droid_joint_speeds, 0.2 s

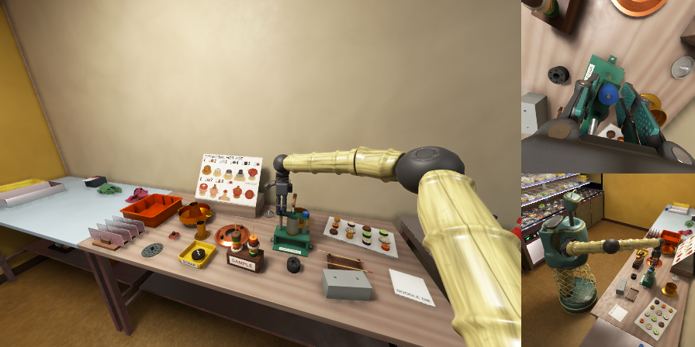R joints 120 26 53 75 -59 -77 -40, 896 -174 1007, 1 -1 -100, 98 -22 1, 39. Torso joints 560. Base. Camera 143 -9 1451, 94 -8 -32, -8 -100 0

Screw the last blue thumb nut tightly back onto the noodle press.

[-0.14, 0.10, 0.27, 0.01, -0.21, -0.12, -1.93, 0.65, -0.001, 0.000, 0.000, 0.00]
